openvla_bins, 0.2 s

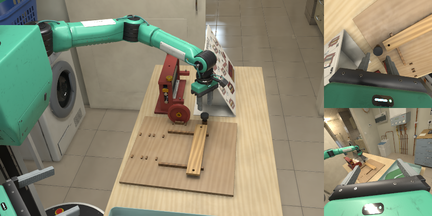R -207 170 699, 79 -27 55, 60 54 -60, 110. L 181 -13 1446, 8 80 59, -79 41 -46, 45. Base. Camera 984, -7 -80 -60

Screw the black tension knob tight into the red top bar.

128 128 128 128 128 128 255 129 143 140 128 128 128 105 128 128 128
